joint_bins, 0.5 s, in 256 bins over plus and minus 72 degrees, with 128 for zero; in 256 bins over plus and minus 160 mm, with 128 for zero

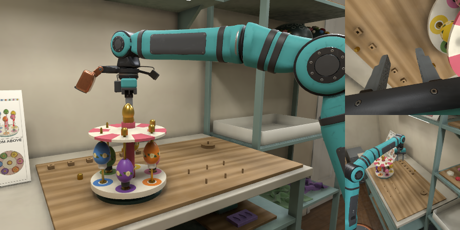R joints -46 15 72 0 93 -42, 574 540 186, 0 0 -100, -100 3 0, 44. Base. Camera -261 583 318, 96 -22 -16, -22 -98 1

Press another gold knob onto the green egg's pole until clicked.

138 143 120 128 121 118 102 128 128 128
